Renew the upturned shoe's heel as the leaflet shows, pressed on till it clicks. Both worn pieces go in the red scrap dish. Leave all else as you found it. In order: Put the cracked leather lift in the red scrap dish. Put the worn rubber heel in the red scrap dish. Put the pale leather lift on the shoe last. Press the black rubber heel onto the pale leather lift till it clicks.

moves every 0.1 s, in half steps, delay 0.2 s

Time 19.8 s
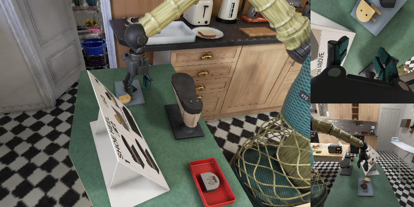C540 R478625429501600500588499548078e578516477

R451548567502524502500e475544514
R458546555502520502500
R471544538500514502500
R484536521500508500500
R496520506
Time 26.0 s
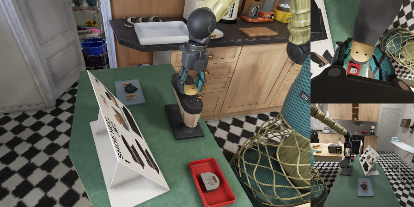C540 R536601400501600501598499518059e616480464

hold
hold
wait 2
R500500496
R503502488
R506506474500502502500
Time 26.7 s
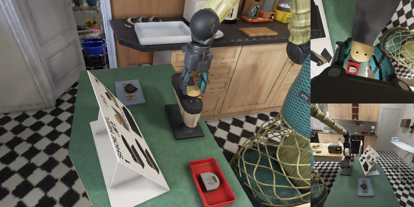C540 R537601399501600501598499518059e616480464

R509508465e495504480
R506510468e491508483
R503514480498500500500e493508485
R503516488e493506489
R502516496e492506493
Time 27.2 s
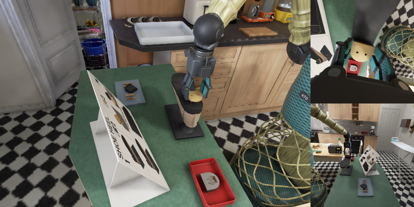C540 R538604392501600500598499517059e615481459

R500518500e492506495
R500520500e490506495
R500514500
R500508500
hold
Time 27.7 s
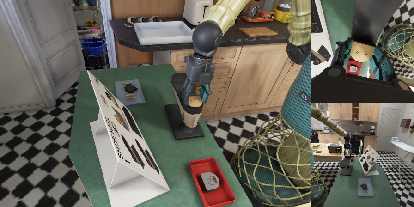C540 R538608391501600500598499517059e613482458

hold
R500500500
hold
hold
hold
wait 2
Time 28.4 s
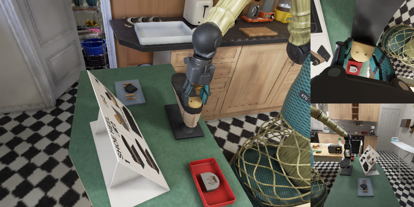C540 R538608391501600500598499517059e613482458

hold
hold
R500500500500500500519
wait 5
R500496500
R500490500
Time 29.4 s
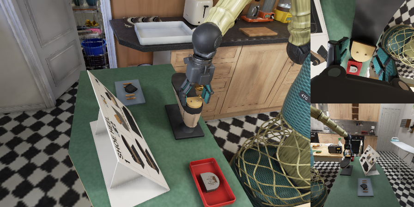C540 R538608391501600500598499517078e613482458

R496472506500502500500
R485456517500506500500
R463462541500514500500
R439478566500520500500e488506531
R428490577500524500500e477512534
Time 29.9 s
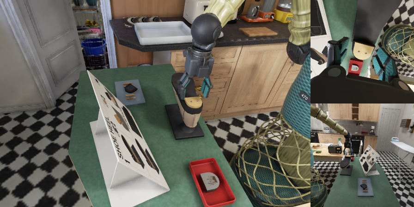C540 R532600398501600500600499510078e615480461

R426494581500526500500e476514530
R430496579502524502500e476516524
R430498577502524502500e474518520
R426506579502526502500e471520516
R426516579502528502500e465526511
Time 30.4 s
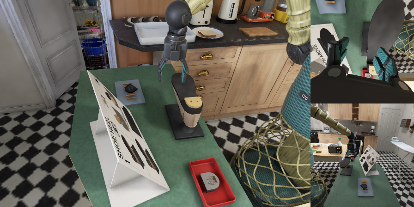C540 R514599418501600500599499488078e608485469

R428526577504528502500e463530507
R432534575504526502500e460534503
R433544571506526502500e456538499
R435554569506528502500e454542497
R439562566506526504500e454546493
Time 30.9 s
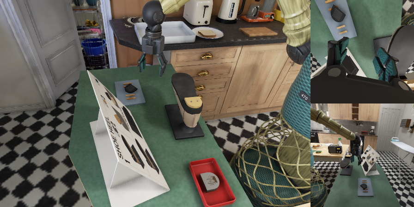C540 R493609441501600503592501461078e597494472

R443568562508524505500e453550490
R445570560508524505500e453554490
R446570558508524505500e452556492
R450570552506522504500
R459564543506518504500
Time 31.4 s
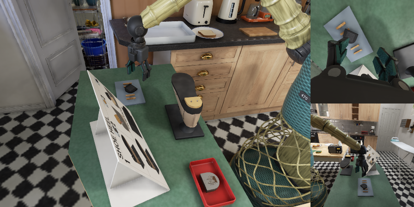C540 R479626458500600509581505442078e583509471

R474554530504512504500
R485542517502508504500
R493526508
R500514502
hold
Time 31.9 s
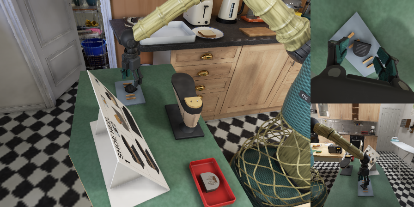C540 R472640466499599511574509433078e576519470

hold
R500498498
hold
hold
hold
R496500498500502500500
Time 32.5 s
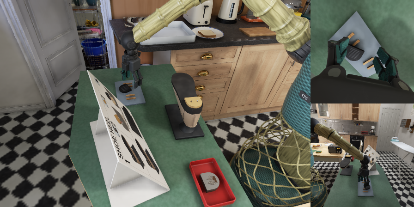C540 R472640465498599512574509433078e576519470

R490500495500506500500
R475502490502514502500
R463506487502520504500
R465522489502520502500
R474532496502514502500e479540492
R486536501e484530501
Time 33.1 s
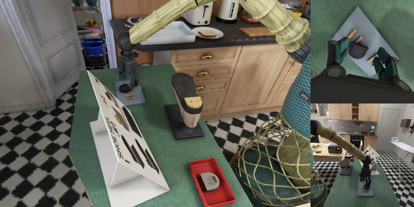C540 R466641463498599513566511425078e572526465

R496530504500502502500
R500518502
R502508500
R500508500
hold
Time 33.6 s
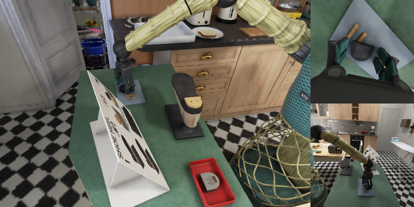C540 R463648464498599513562511422078e569531465

hold
R500506502502500500466
hold
hold
hold
